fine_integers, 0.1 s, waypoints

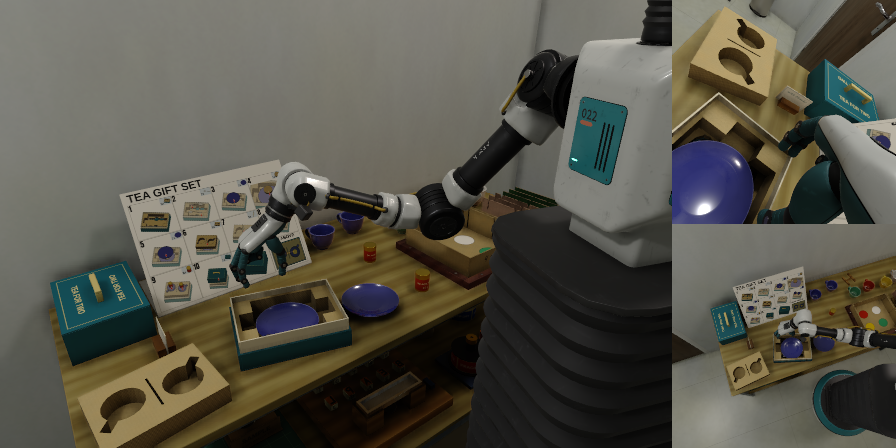R 538 -354 132, -6 -1 -100, 99 14 -6, 68, tips 15 5 124, 23 88 125, 7 88 125, -10 40 66, -21 39 59. Base. Camera 578 535 673, -20 -88 -43, -97 24 -3
53819,-35449,13241,-20381,-23453,706,6760,1512,535,12413,2337,8771,12539,660,8819,12496,-980,3998,6608,-2103,3860,5916,0,0,0

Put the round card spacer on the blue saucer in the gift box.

51586,-43149,10375,-20030,-23846,413,6771,1519,534,12415,2334,8773,12537,656,8840,12498,-986,4015,6539,-2068,3863,5914,-5,15,-8
